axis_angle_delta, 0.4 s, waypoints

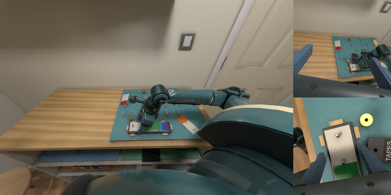R 367 -164 46, 20 32 -92, 86 -51 1, 66. L 344 134 422, 63 -66 -41, -72 -70 3, 110. Base. Head -31 40. Camera 102 -44 467, 66 -39 -64, -51 -86 0

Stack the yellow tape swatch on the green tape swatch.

right position: 0.0 -0.2 2.0; rotation: -0.03 0.07 -1.00 0.5
base: 0.0 0.0 0.0
head: 0.2 0.0
